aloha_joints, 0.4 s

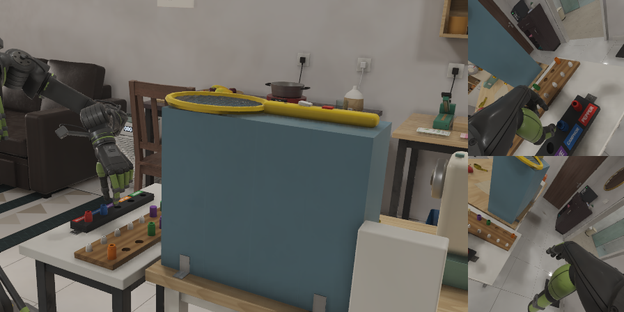R joints 89 36 -62 113 -117 104 -114, 482 -124 288, 0 0 -100, 100 0 0, 96, tips 15 -12 123, 21 106 124, 4 106 125, -13 107 122, -28 104 102. L joints 45 44 -50 111 39 -74 39, 514 172 67, 3 -2 -100, -97 24 -4, 18, tips 15 -24 124, 15 -70 125, 7 -44 71, -10 -40 62, -22 -40 57. Torso joints 342. Base. Camera 1472 -646 538, -55 79 -27, 81 58 4
[0.792, 0.766, -0.870, 1.937, 0.678, -1.290, 0.677, 0.18, 0.015, -0.024, 0.124, 0.015, -0.070, 0.125, 0.007, -0.044, 0.071, -0.010, -0.040, 0.062, -0.022, -0.040, 0.057, 1.556, 0.636, -1.084, 1.973, -2.036, 1.810, -1.993, 1.00, 0.015, -0.012, 0.123, 0.021, 0.106, 0.124, 0.004, 0.106, 0.125, -0.013, 0.107, 0.122, -0.028, 0.104, 0.102, 0.342, 0.000, 0.000, 0.000]

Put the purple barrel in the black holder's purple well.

[0.933, 0.647, -0.859, 1.557, 0.776, -1.191, 0.445, 0.19, 0.015, -0.024, 0.124, 0.015, -0.070, 0.125, 0.007, -0.044, 0.075, -0.010, -0.040, 0.065, -0.022, -0.040, 0.058, 1.556, 0.637, -1.084, 1.974, -2.036, 1.811, -1.992, 1.00, 0.015, -0.012, 0.123, 0.021, 0.106, 0.124, 0.004, 0.106, 0.125, -0.013, 0.107, 0.122, -0.028, 0.104, 0.102, 0.342, 0.000, 0.000, 0.000]
